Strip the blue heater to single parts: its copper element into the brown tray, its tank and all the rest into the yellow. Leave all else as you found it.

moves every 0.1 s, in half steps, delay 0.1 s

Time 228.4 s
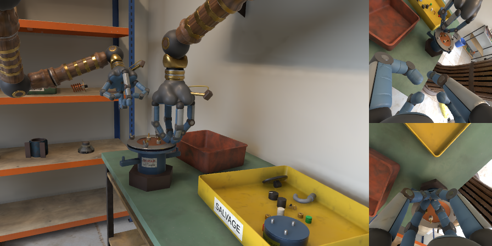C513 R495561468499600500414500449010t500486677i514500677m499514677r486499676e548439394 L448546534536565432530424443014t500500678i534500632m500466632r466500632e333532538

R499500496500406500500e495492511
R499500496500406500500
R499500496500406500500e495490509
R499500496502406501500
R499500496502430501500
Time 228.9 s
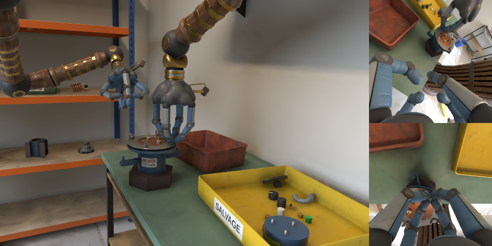C513 R495561468500600500486500401010t500486677i514499677m500514677r486499676e547436396 L448545534536565432530424443014t500500678i534500632m500466632r466500632e333532538

R499500496500470500500
hold
hold
R501498498500504500500t499504497i495502497m501492495r506500496
Rt500501499i499501499m500498499r502500499
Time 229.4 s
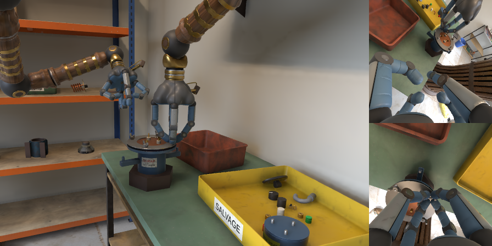C513 R495561468500600500508500400010t500485677i514499677m500514677r486500676e547436396 L448545534536565432530424443014t500500678i534500632m500466632r466500632e333532538

R501498498500504500500t500499500i501500500m500501500r499500500
R501494498500506500500t500499500i501500500m500501500r499500500
R501484498501512498500t500498500i502500500m500502500r498500500e498488501
R499476498501518498500t500497500i503500500m500502500r498500500e499482498
R499476498500526500500t500496500i504500500m500504500r496499500e499486496
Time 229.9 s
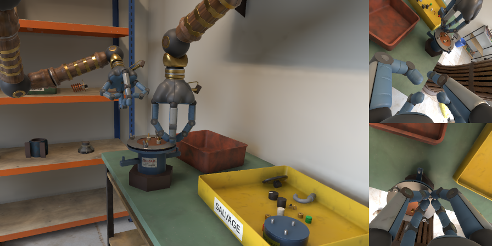C513 R495559468500600500501500400014t500483677i516499677m500516677r484500677e546433395 L448545534536565432530424443014t500500678i534500632m500466632r466500632e333532538

R499480498500536500500t500496500m500504500e499490496
R501488498500560500500t500496501i504500501m500505501r496500501e501498496
R499496498500582500500i504500502r496500502e503506497
R499500498500592500500t500498501m500503501e502508499
R499500498500594500500i502501501r497500501
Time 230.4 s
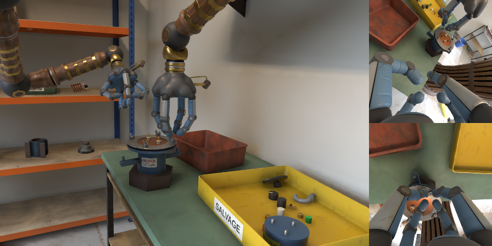C513 R495556468500600500448500414025t500478678i522499678m500522678r479500678e546433394 L448546534536565433530424443014t500500678i534500632m500466632r466500632e333532538

R499498498500594500500t500499501e502506499
R499498498500594500500
R499500498500594500500i501500500m500501500e502506501
R499500496500594500500
R501500496500592500500e499506502
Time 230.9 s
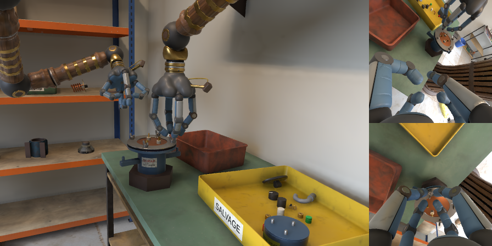C513 R495556468500600500401500487028t500477679i523500678m500523678r476500678e547434393 L448545534536565432530424443014t500500678i534500632m500466632r466500632e333532538

R499500498500592500500
R499498498500594500500
R499498496500594500500e503510497
R501500496500594500500
R501500498500594500500e499506504
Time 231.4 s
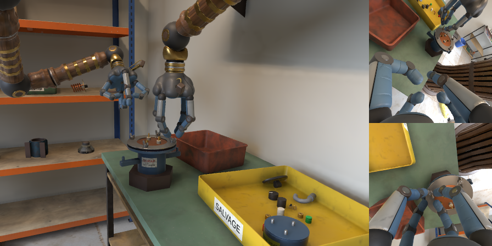C513 R495556468500600500428500569028t500477679i524500678m500524678r476500678e548436392 L448545534536565432530424443014t500500678i534500632m500466632r466500632e333532538

R499498498500594500500
R499498498500592500500e502510499
R499500496500592500500r500500501
R499500496500594500500e503510497
R499498498500594500500
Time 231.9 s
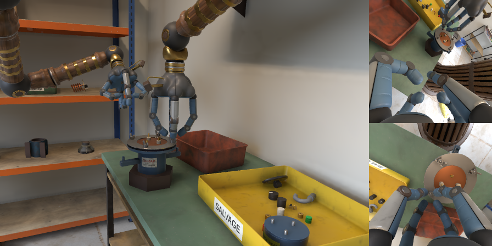C513 R495556468500600500508500600028t500477679i524500678m500524678r476499679e548438392 L448545534536565433530424443014t500500678i534500632m500466632r466500632e333532538

R500498500500594500500e502508499
R501498498500594500500
R499500496500592500500e503512497
R499500496500592500500e500508500
R499498498500594500500
